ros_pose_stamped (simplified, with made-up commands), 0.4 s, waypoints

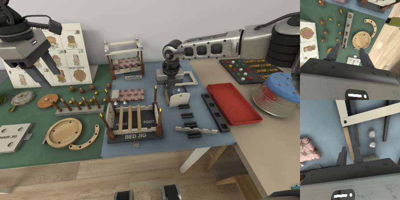R 519 -137 30, 0 0 -100, -1 -100 0, 21. L 451 266 208, 0 0 -100, -100 1 0, 59. Base. Head -6 49. Camera 118 -9 443, 66 -7 -75, -11 -99 0
right_pose: {position: {x: 0.5187, y: -0.1369, z: 0.0298}, orientation: {x: -1.000, y: 0.004, z: 0.000, w: 0.000}}
right_gripper: {position: 0.0207}
left_pose: {position: {x: 0.4507, y: 0.2662, z: 0.2075}, orientation: {x: 0.705, y: -0.709, z: 0.001, w: 0.002}}
left_gripper: {position: 0.0592}
base: {forward: 0.0000, left: 0.0000, turn_left: 0.000}
head: {pan: -0.112, tilt: 0.851}

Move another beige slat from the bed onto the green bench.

right_pose: {position: {x: 0.5176, y: -0.0993, z: 0.0867}, orientation: {x: -1.000, y: 0.005, z: 0.000, w: 0.001}}
left_pose: {position: {x: 0.4504, y: 0.2659, z: 0.2072}, orientation: {x: 0.705, y: -0.710, z: 0.001, w: 0.002}}
